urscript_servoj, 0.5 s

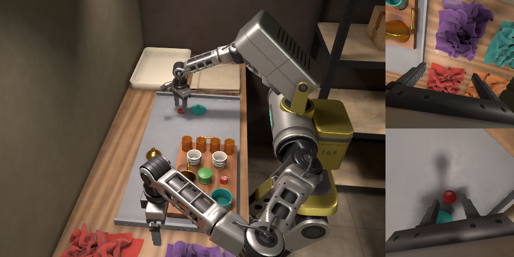R joints 87 61 -111 67 -81 67 -41, 476 -477 46, 0 0 -100, 71 -71 0, 51. L joints 108 67 -96 103 -81 98 -144, 420 340 252, 0 0 -100, 0 100 0, 110. Torso joints 374. Base. Camera 274 881 1063, 8 -76 -65, -99 -10 0
servoj([1.5192, 1.0705, -1.9451, 1.1616, -1.4199, 1.1777, -0.7181]) # right
rq_move(137) # right
servoj([1.8813, 1.1778, -1.6812, 1.7940, -1.4158, 1.7160, -2.5187]) # left
rq_move(0) # left
set_torso([0.374])
set_base([0.000, 0.000, 0.0000])

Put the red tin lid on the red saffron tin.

servoj([1.4674, 1.0483, -1.9442, 1.1277, -1.4112, 1.1317, -0.7301]) # right
set_base([0.000, 0.000, 0.0001])
